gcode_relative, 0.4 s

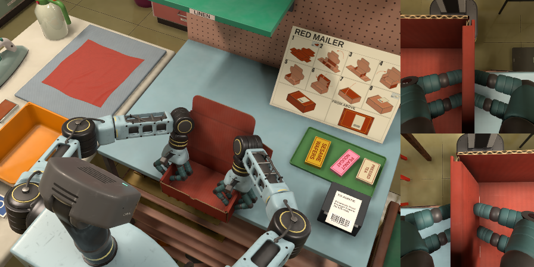R 448 -105 837, -45 -2 -89, 0 100 -3, 15, tips 19 -17 107, 19 14 107, -19 19 107, -19 -16 108. L 449 119 832, -44 0 -90, 1 100 0, 3, tips 19 10 106, 19 -9 107, -19 -9 107, -19 10 108. Base. Camera -118 -341 2011, 52 31 -79, 48 -88 -3

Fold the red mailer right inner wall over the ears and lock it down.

T1 G91 G1 X1.7 Y4.7 Z0.7 A9.3 B-0.3 C0.4 S0.6
T1 M100 (thumb) 0.0 0.8 -1.1
T1 M100 (index) 0.0 -2.1 -2.0
T1 M100 (middle) 0.0 -1.2 -1.0
T1 M100 (ring) 0.0 1.8 -2.1
T2 G91 G1 X0.0 Y-0.5 Z0.1 A0.0 B0.0 C0.0 S0.0
